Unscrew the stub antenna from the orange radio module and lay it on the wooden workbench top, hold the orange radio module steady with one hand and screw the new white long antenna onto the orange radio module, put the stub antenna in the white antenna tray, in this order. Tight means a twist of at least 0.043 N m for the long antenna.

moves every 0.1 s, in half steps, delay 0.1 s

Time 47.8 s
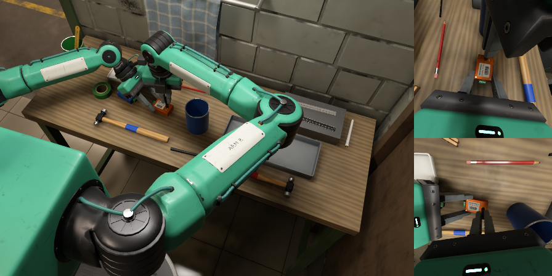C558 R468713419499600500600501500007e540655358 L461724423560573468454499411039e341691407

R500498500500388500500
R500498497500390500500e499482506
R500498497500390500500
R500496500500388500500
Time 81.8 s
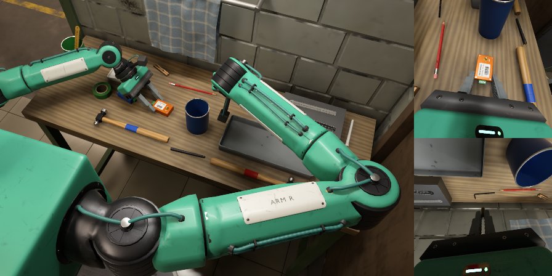C558 R524693416515580559402506516008e570640309 L461724423560574469453500412039e340692407

R580556538517522502500
R576560539517520502500
R557568528514514501500
R535574518508510501500
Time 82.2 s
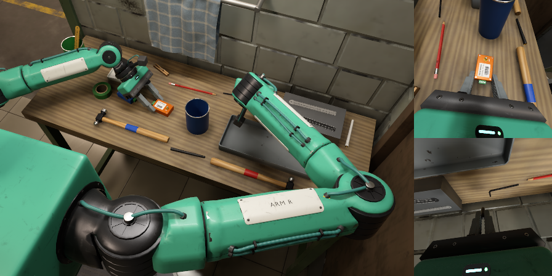C558 R541706425523573565405501532008e570646306 L461724423560574469453500412039e340692407

R515568509
R501554502502502499500
R496538495
R495524491
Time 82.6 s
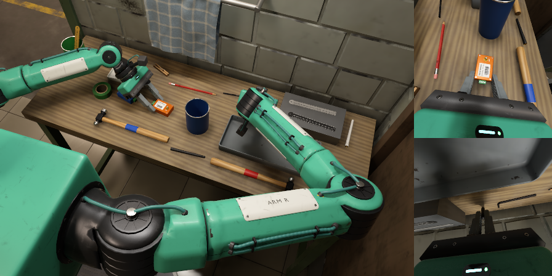C558 R545720426525571566406500535008e568653308 L461724423560574468453500412039e340692407

R495520488
R495520491
R495514494
R496508495
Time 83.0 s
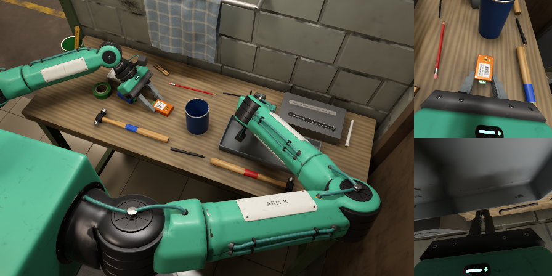C558 R544724424525571566406500535008e568655308 L461724423560574468453500412039e340692407

Re500496503
R497500497
hold
hold
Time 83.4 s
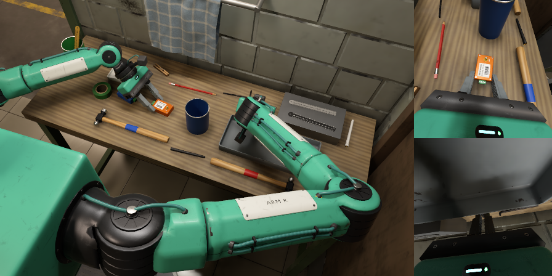C558 R544725424525571566406500535008e568654308 L461724423560574468453500412039e340692407

hold
R499498498500500500500
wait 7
R497498500500500500515
R497498500500500500514
hold
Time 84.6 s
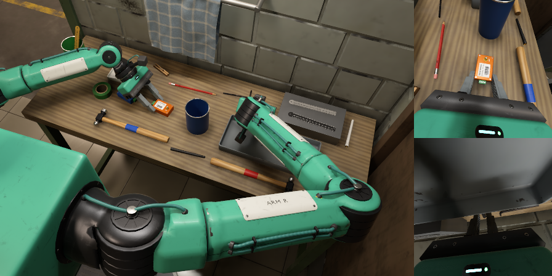C558 R544725424525571566406500535022e568654307 L461724423560574469453500412039e340692407

R497498500
R497492500
R496474495
R496452493
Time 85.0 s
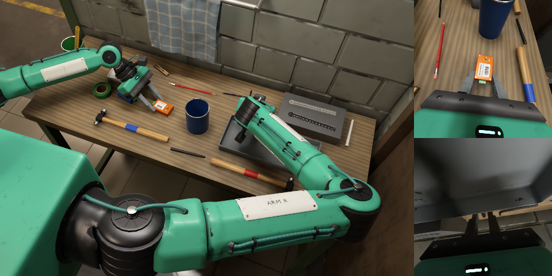C558 R544724424525571566406500535022e568654307 L461724423560574468453500412039e340692407

R501426489497502503503
R509414482494506505500
R528436474489512512500
R546464468482518520500
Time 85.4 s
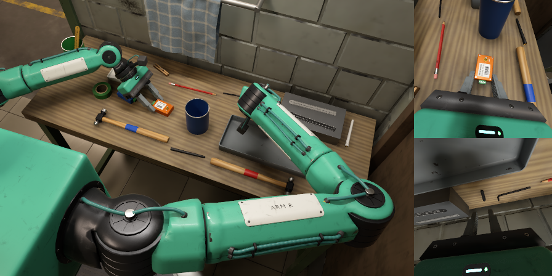C558 R547708420524575562408497539025e570647302 L461724423560574468453500412039e340692407

R555480466479522522500
R553484464479522522500
R553486464478522521500
R550486464478522521497
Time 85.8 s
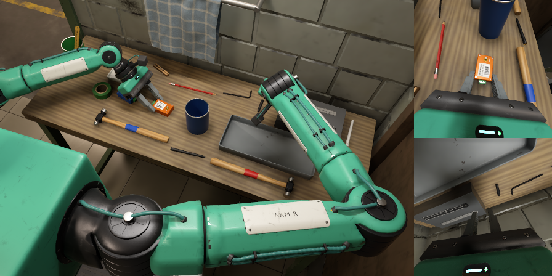C558 R558705414520586548416490553025e571644298 L461724423560574468453500412039e340692407

R550486464479522522500
R547486466481522521500
R538488474484518516500
R524490483490522513500
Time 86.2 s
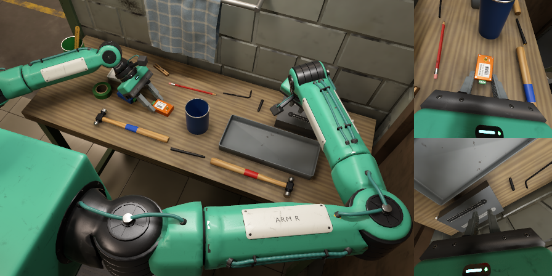C558 R570703406512595530428487568022e571642296 L461724423560574469453500412039e340692407

R512492490500554518500e499496508
R502496496508588525500e499498506
R497498500511604530500
R497498500511606530500
